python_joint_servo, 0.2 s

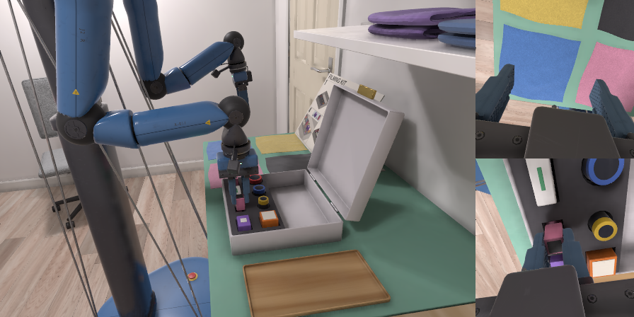R joints -2 -24 118 0 -94 -88, 286 -208 94, 0 0 -100, 100 1 0, 21. L joints 16 -9 126 2 -111 -15, 371 290 203, 10 0 -99, 0 -100 0, 94. Torso joints 795. Base. Camera 228 -870 517, 8 90 -43, 99 -12 -6
right.servo_j([-0.035, -0.419, 2.059, 0.004, -1.636, -1.541])
right.gripper.move(0.021)
left.servo_j([0.271, -0.163, 2.201, 0.031, -1.937, -0.261])
left.gripper.move(0.094)
torso.move(0.795)
base.move(0.000, 0.000, 0.000)

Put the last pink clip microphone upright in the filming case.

right.servo_j([-0.036, -0.419, 2.040, 0.003, -1.617, -1.540])
right.gripper.move(0.017)
